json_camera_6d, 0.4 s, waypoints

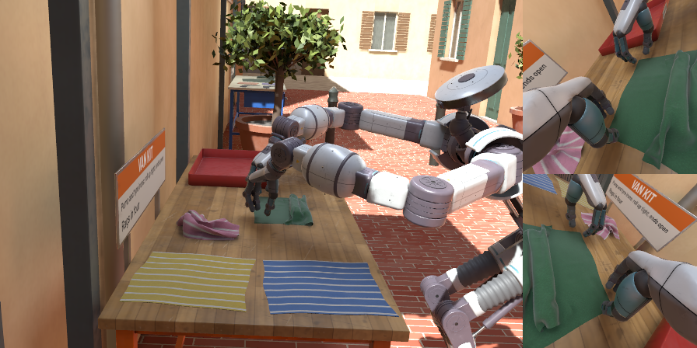R 7 53 2007, -7 97 24, -74 11 -66, 31, tips 22 33 153, 29 84 155, 6 86 154. L 0 114 1771, -7 96 27, 70 24 -67, 34, tips 21 -30 153, 30 -85 155, 6 -85 154. Base. Camera 1459, 4 -97 -26
{"right": {"position": [0.007, 0.053, 2.007], "rotation": [0.667, 0.223, -0.711, -0.742, 0.110, -0.661], "gripper": 0.031, "thumb": [0.022, 0.033, 0.153], "index": [0.029, 0.084, 0.155], "middle": [0.006, 0.086, 0.154]}, "left": {"position": [0.000, 0.114, 1.771], "rotation": [0.712, -0.145, 0.687, 0.699, 0.242, -0.673], "gripper": 0.034, "thumb": [0.021, -0.030, 0.153], "index": [0.030, -0.085, 0.155], "middle": [0.006, -0.085, 0.154]}, "base": [0.000, 0.000, 0.000]}

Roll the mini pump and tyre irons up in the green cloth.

{"right": {"position": [0.007, 0.054, 2.007], "rotation": [0.666, 0.223, -0.712, -0.743, 0.110, -0.661], "gripper": 0.032, "thumb": [0.021, 0.032, 0.154], "index": [0.029, 0.083, 0.154], "middle": [0.006, 0.084, 0.154]}, "left": {"position": [0.000, 0.114, 1.771], "rotation": [0.710, -0.144, 0.689, 0.701, 0.243, -0.671], "gripper": 0.032, "thumb": [0.022, -0.031, 0.154], "index": [0.030, -0.084, 0.155], "middle": [0.006, -0.084, 0.154]}, "base": [0.000, 0.000, 0.000]}
